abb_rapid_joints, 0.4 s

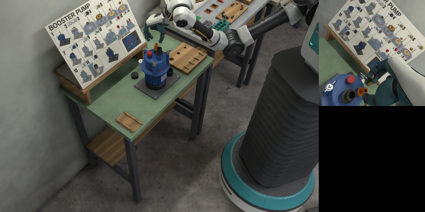R joints 51 11 86 -14 -103 30, 592 -378 1040, 0 0 -100, 73 -69 0, 33, tips 15 22 125, 24 74 126, 6 66 124, -10 40 66, -22 39 59. Torso joints 333. Base. Camera 933 649 1898, -21 -60 -77, -94 33 0
MoveAbsJ [50.9,11.5,85.7,-14.2,-103.4,29.6], vmax, fine, tool0;
g_MoveTo 33.2;
Set_thumb [14.9,21.7,124.9];
Set_index [23.8,73.7,126.3];
Set_middle [6.0,66.1,123.6];
Set_ring [-10.0,39.9,66.1];
Set_little [-21.6,39.3,59.5];
Set_torso [332.6];
Set_base [0.0,0.0,0.0];

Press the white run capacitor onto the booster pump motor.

g_MoveTo 71.4;
Set_thumb [15.4,-12.6,123.4];
Set_index [15.0,105.2,123.5];
Set_middle [6.2,42.9,77.5];
Set_ring [-10.1,39.9,66.2];
Set_little [-21.4,39.3,59.5];
